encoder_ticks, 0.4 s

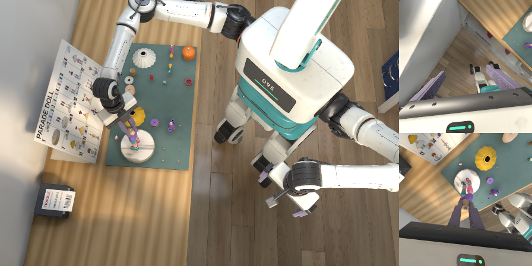R joints 107 48 -111 82 -66 77 121, 529 -264 232, 0 22 -98, -100 3 0, 20. L joints -18 133 41 113 -46 87 -136, 357 258 404, 0 0 -100, 0 -100 0, 128. Torso joints 390. Base. Camera 663 206 1436, -24 -23 -94, -73 69 2
3270,2595,782,2984,1292,2925,3425,20,1846,3566,2517,3331,1522,3043,504,128,390,0,0,2048

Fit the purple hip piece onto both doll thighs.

3267,2603,780,2987,1288,2920,3424,0,1846,3566,2517,3331,1522,3043,505,128,390,0,0,2048
